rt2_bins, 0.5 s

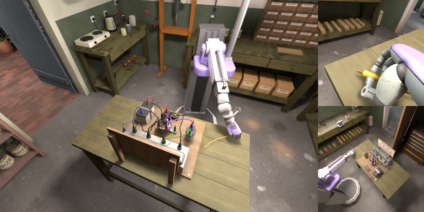R 649 166 861, -11 39 -91, 97 26 0, 0, tips 18 36 104, 19 59 104, 6 33 79, -8 30 71, -16 30 62. Base. Camera 1270 -298 1762, -69 -9 -72, -11 99 -2

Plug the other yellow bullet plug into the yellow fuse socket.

0 127 126 134 126 129 128 255 128 128 128 128 128 128 128 129 127 128 128 126 128 129 128 128 128 128
